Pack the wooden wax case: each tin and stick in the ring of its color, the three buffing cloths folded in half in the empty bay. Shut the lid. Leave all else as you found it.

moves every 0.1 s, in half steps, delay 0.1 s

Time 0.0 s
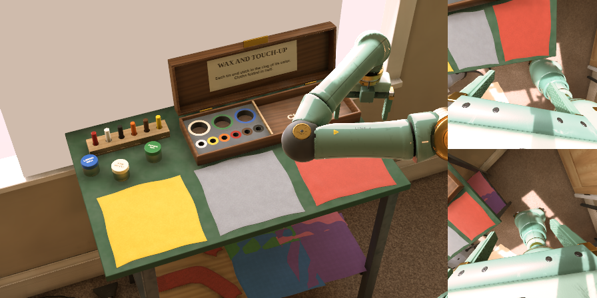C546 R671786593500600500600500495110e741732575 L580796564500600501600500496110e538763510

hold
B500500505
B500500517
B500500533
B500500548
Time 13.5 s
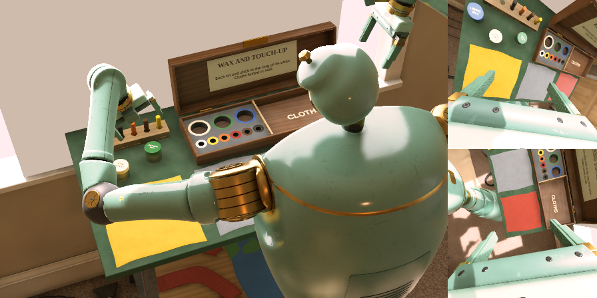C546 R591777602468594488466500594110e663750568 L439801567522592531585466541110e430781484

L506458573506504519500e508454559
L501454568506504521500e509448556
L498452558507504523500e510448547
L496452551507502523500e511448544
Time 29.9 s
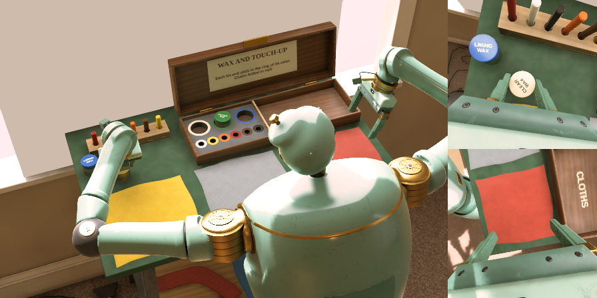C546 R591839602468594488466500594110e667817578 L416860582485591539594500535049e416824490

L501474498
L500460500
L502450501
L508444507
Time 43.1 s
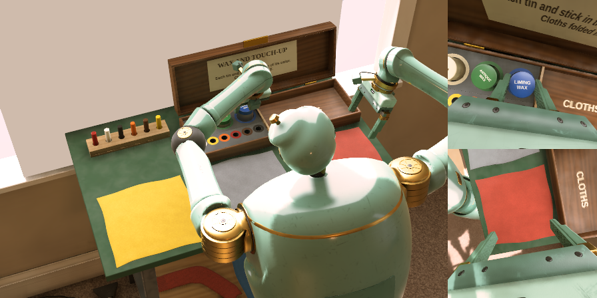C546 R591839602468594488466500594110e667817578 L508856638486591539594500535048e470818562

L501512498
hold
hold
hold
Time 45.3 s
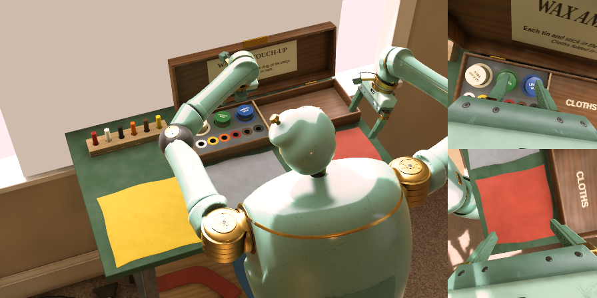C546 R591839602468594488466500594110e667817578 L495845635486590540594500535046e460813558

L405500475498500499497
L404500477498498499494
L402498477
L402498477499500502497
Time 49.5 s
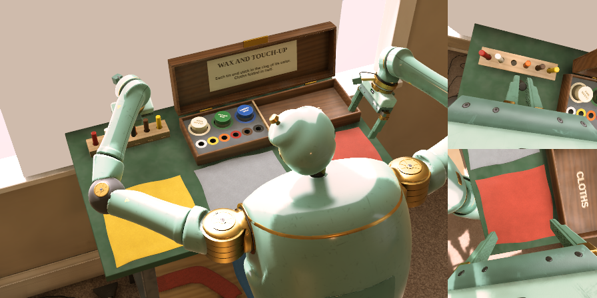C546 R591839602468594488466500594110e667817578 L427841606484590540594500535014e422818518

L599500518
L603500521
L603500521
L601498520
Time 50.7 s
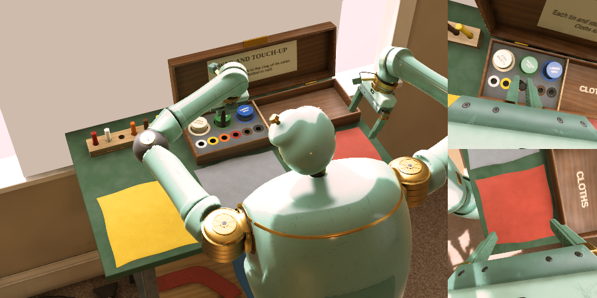C546 R591839602468594488466500594110e667817578 L493841619485591539593501536014e449807551

L581498516
L569500514
L553502511
L538508506
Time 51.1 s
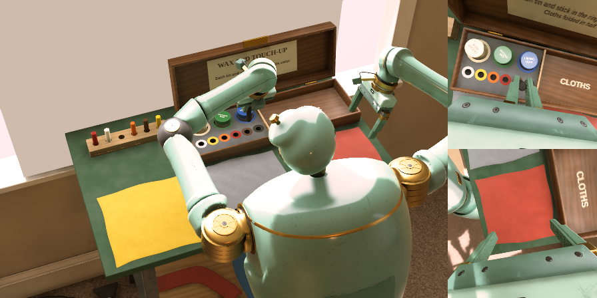C546 R591839602468594488466500594110e667817578 L512841623485591539593500535014e464806559

L522514503
L510522501
L504526499
L501524498
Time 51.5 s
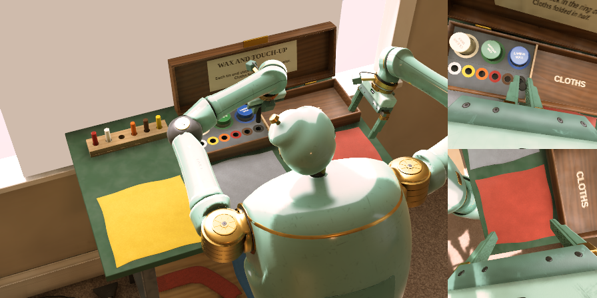C546 R591839602468594488466500594110e667817578 L517844624485591539594500535014e468807561

L501518498
L500510500
hold
hold
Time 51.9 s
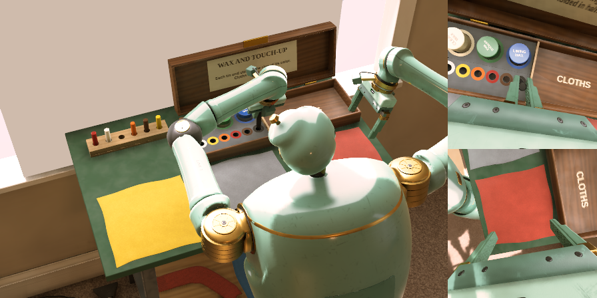C546 R591839602468594488466500594110e667817578 L518849624485591539594500535014e468810561

hold
L499504497
L499512497
L501516498
L501516498
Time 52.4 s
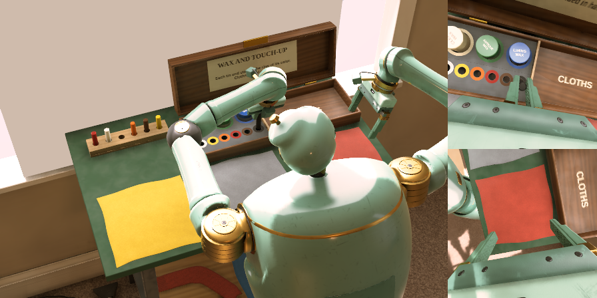C546 R591839602468594488466500594110e667817578 L517850624485591539594500535014e468811561

L501516498
L501516498
L500516500
L500514500
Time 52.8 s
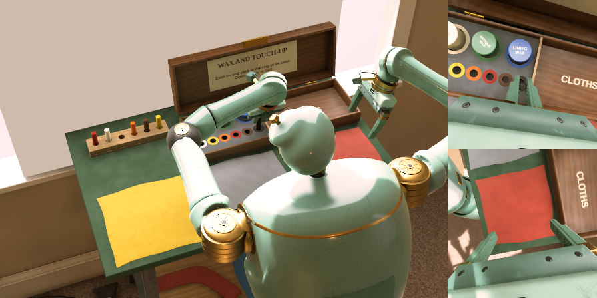C546 R591839602468594488466500594110e667817578 L517854624485591539594500535014e467813561

hold
L501500498502502501500
hold
L501500498500500500500
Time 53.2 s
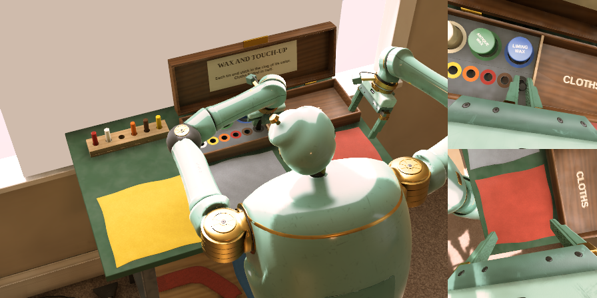C546 R591839602468594488466500594110e667817578 L518856624485591540594500535014e467814561

L501500498500500500514
L501498498500500500508
hold
hold
hold
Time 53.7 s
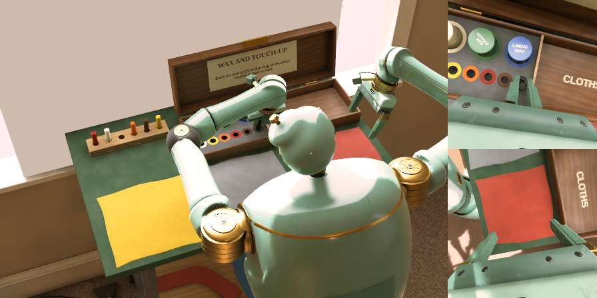C546 R591839602468594488466500594110e667817578 L518856624485591540594500535018e467814561

hold
hold
hold
L498488499
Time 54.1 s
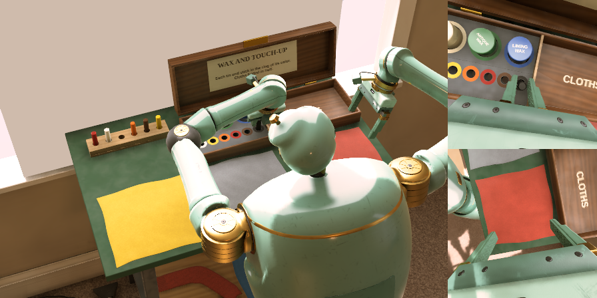C546 R591839602468594488466500594110e667817578 L518856624485591540594500535022e467814561

L498476499
L500462500
L498454499
L480460498
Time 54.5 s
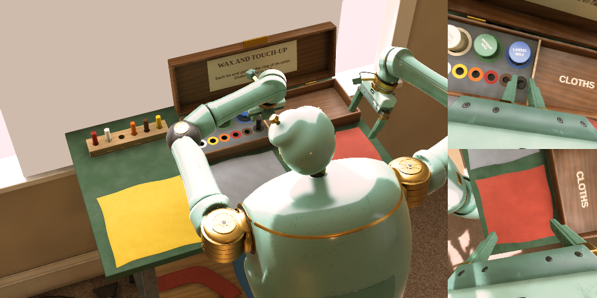C546 R591839602468594488466500594110e667817578 L517850624485591540594500535022e467811561

L454470498500500500504
L429484498e450508479
L410494498
L404500498
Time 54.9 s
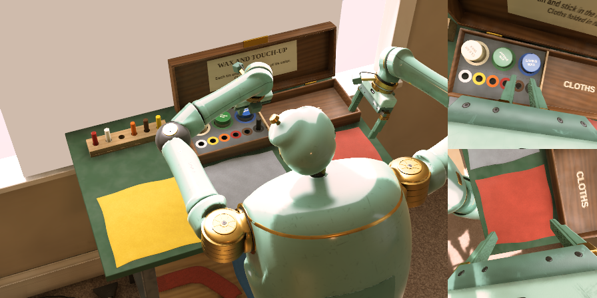C546 R591839602468594488466500594110e667818578 L506845624486591540594500534026e461809558

L402500497
L404498498
L404498498500498500503
L404500498
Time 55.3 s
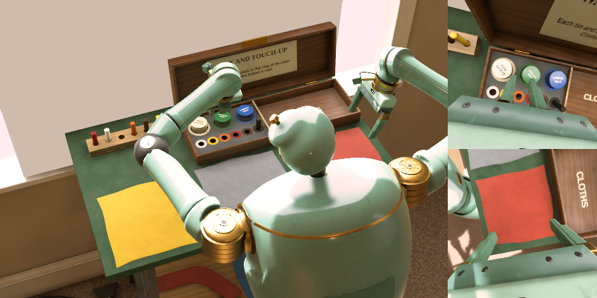C546 R591839602468594488466500594110e667818578 L484845624486591540594500535026e447813550

L402500497
L404498498500500500497
L402498497
L404498498
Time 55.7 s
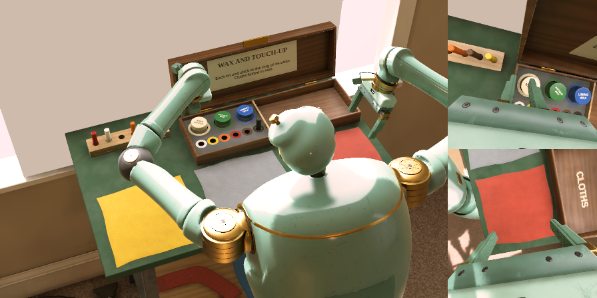C546 R591839602468594488466500594110e667818578 L462845624486591540594499535026e437816542

L404500498499500502500
L406498497
L413498497
L429506498500500500504
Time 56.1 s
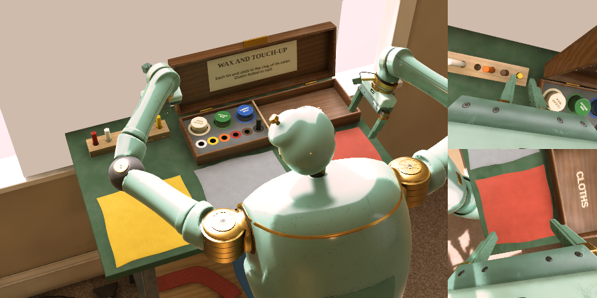C546 R591839602468594488466500594110e667818578 L441845623486591540594500535026e432818536

L452516499
L473526500
L492532499501498503497
L501530498
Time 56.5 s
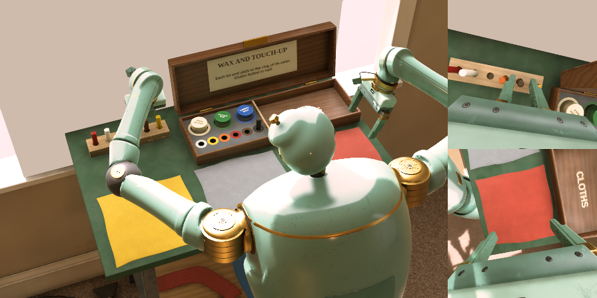C546 R591839602468594488466500594110e667818578 L431850624486591539594500535030e430820533

L501526498500500500500
L501522498
L501516498
L503510499
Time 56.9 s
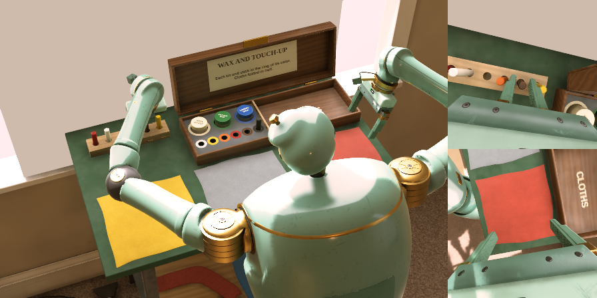C546 R591839602468594488466500594110e667818578 L431855623485591539594500535027e430823533

hold
hold
L501498498500500500481
hold
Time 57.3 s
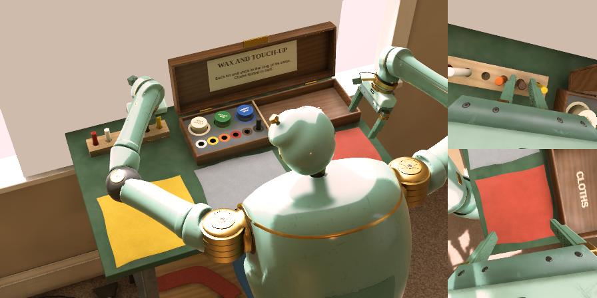C546 R591839602468594488466500594110e667818578 L432857623485591539594500535024e430824532

hold
hold
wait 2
L500486500
L500476500
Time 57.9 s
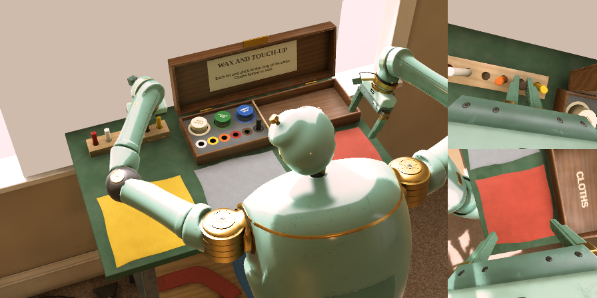C546 R591839602468594488466500594110e667818578 L432856623485591539594500535014e430824532

L501470498
L501464498
L500458500
L503456499
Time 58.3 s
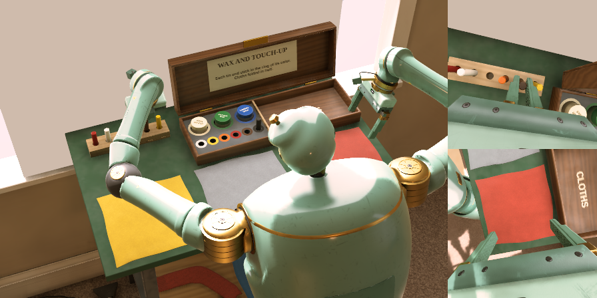C546 R591839602468594488466500594110e667818578 L432849623485591539594500535014e430821533

L511458487
L521464473
L540478456
L560494446
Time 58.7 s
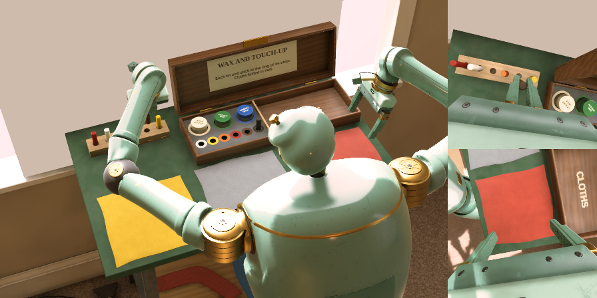C546 R591839602468594488466500594110e667818578 L435841619485590540594500535014e429817532

L573500457
L584500475
L592500494
L598500509
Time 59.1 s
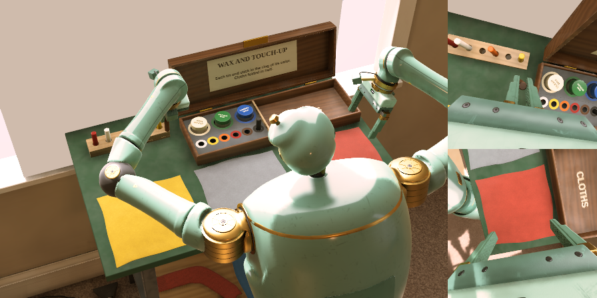C546 R591839602468594488466500594110e667818578 L452841612485590540594500535014e427815529

L601500514
L600498516
L601498514
L599498513
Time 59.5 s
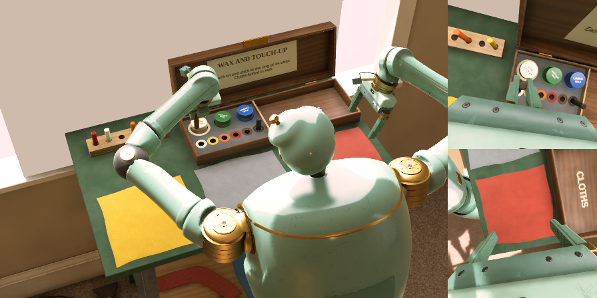C546 R591839602468594488466500594110e667818578 L474841615485591539594500535014e436811540

L596500515e554490547
L592498515e558492546
L586498513
L575498510
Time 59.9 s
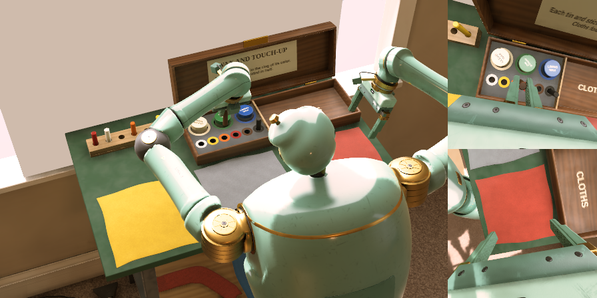C546 R591839602468594488466500594110e667818578 L495841618485591539594501535014e448808550

L559500507503500499500
L547504505
L530512504
L516516503
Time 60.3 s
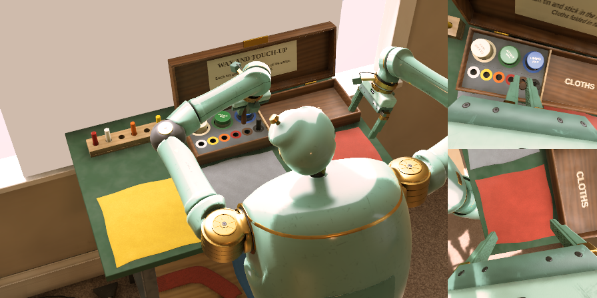C546 R591839602468594488466500594110e667818578 L507842620485591539594500535014e458806556

L508522501
L504526499
L501524498
L501518498
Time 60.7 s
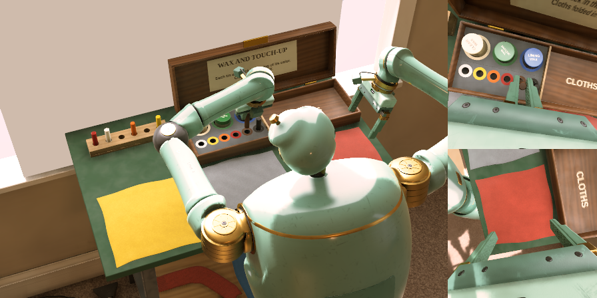C546 R591839602468594488466500594110e667818578 L509847621485591540594500535014e459809557

L499508497
L501502498
hold
hold
L501506498
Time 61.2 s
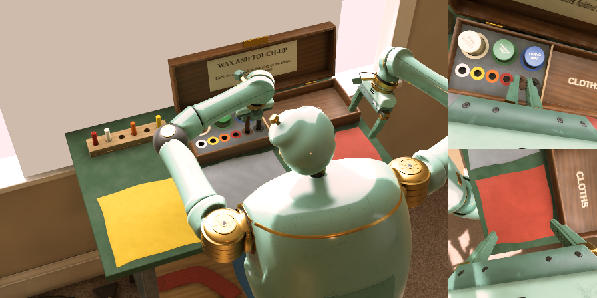C546 R591839602468594488466500594110e667818578 L509849621485591540594500535014e459810557

L500512500
L500516500
L501516498
L501516498
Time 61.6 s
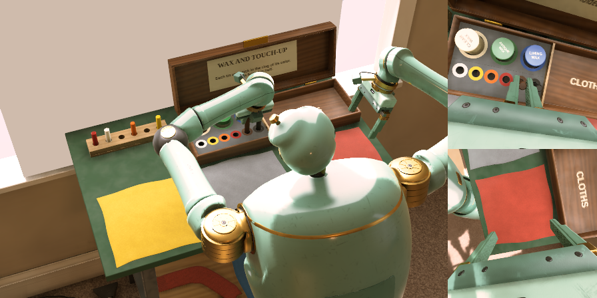C546 R591839602468594488466500594110e667818578 L509852621485591539594500535014e459812557

L501516498
L501514498
L500512500
hold
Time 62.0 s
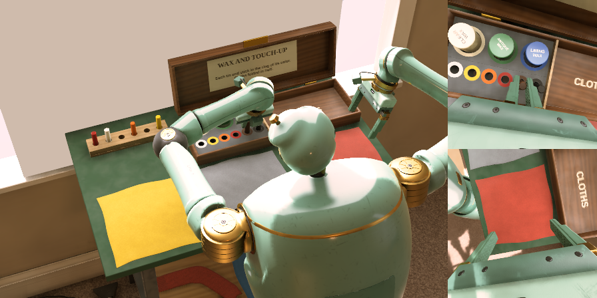C546 R591839602468594488466500594110e667818578 L509855621485591540594500535014e459814557

L501502498
hold
hold
L500498500500500500515
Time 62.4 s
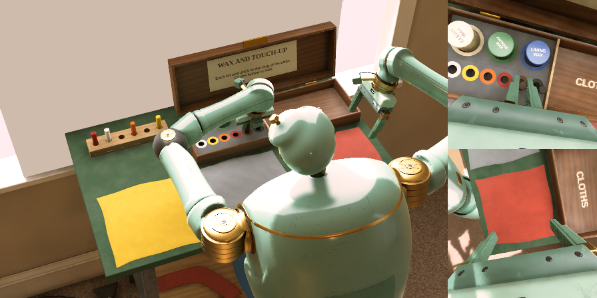C546 R591839602468594488466500594110e667818578 L509856621485591540594500535014e459815557

L500498500500500500508
hold
hold
hold
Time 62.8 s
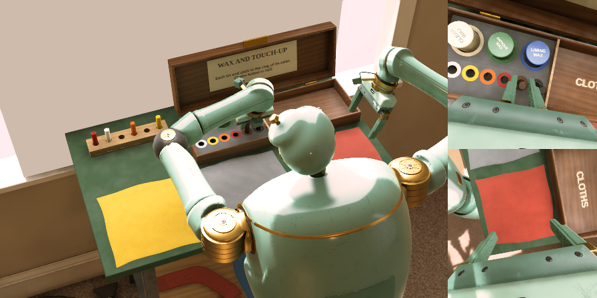C546 R591839602468594488466500594110e667818578 L509856621485591540594500535022e459815557

hold
L501488498
L501476498e502492501
L501464498
L496456499
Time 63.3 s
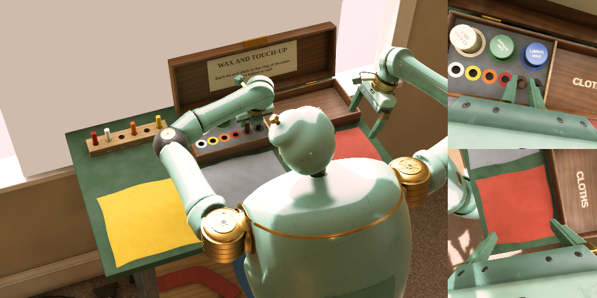C546 R591839602468594488466500594110e667818578 L509853621485591540594500535022e459814557

L480458498
L458468495500500500504
L434484491
L415494489500500500497
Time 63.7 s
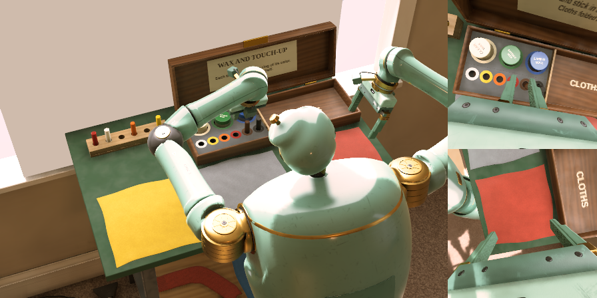C546 R591839602468594488466500594110e667818578 L502845620485591540594500535026e456809555

L406498490
L406500490
L405500488e447522455
L405498488e452522455
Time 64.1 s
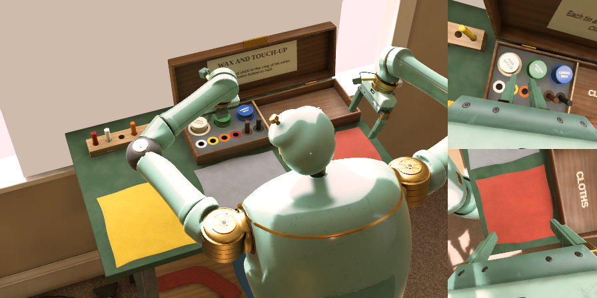C546 R591839602468594488466500594110e667818578 L482845618486590540594499535023e443812546

L404498490e457518457
L406500490
L406500490
L404498490
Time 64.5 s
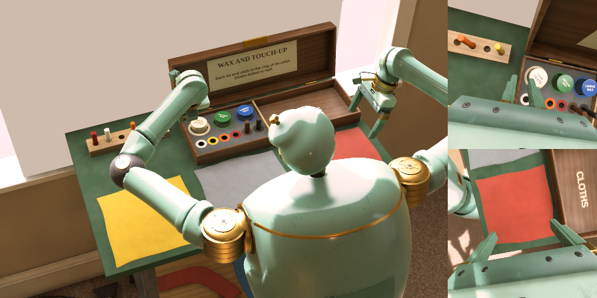C546 R591839602468594488466500594110e667818578 L461845616486591540594499535023e433816537

L405498488500500500505
L405498488
L404500490
L404500490
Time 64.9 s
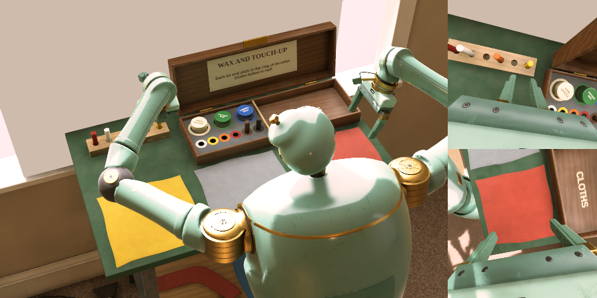C546 R591839602468594488466500594110e667818578 L439845614486591540594499535028e426819528

L404498490
L405498488
L407498489499500502503
L404498490
